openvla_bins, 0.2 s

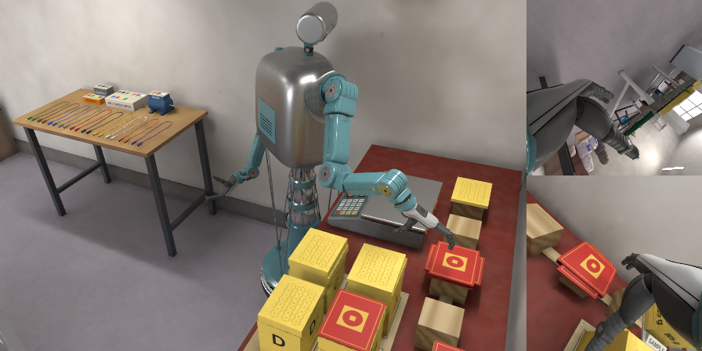R 494 204 1364, 7 85 52, 87 20 -44, 96, tips 15 -36 106, 22 130 107, 4 130 108. L -255 60 2142, -88 -9 -47, 29 -88 -37, 96, tips 15 12 123, 21 -106 124, 4 -106 125. Base. Camera 1933, -7 -84 -54

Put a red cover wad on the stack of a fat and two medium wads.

163 139 136 126 128 128 255 128 128 128 128 128 128 128 128 128 128 128 128 128 128 128 255 128 128 128 128 128 128 128 128 128 128 128 128
